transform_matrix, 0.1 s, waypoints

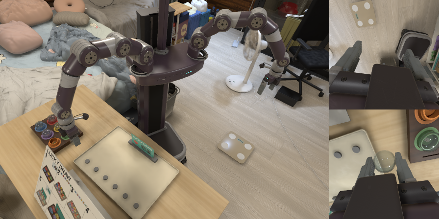R 192 -626 104, 0 1 -100, -96 -28 0, 48. L 398 502 193, 0 0 -100, 0 -100 0, 94. Base. Camera 933 -576 1023, -58 37 -73, 48 87 7
right matrix: 0.281 -0.960 0.000 0.192 -0.960 -0.281 0.007 -0.626 -0.007 -0.002 -1.000 0.104; gripper: 0.048
left matrix: 1.000 0.000 -0.002 0.398 0.000 -1.000 -0.001 0.502 -0.002 0.001 -1.000 0.193; gripper: 0.094
base: 0.000 0.000 0.000

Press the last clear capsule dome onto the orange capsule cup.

right matrix: 0.268 -0.963 -0.005 0.159 -0.963 -0.268 -0.001 -0.665 0.000 0.005 -1.000 0.104; gripper: 0.038
left matrix: 1.000 0.000 -0.001 0.398 0.000 -1.000 -0.001 0.502 -0.001 0.001 -1.000 0.193
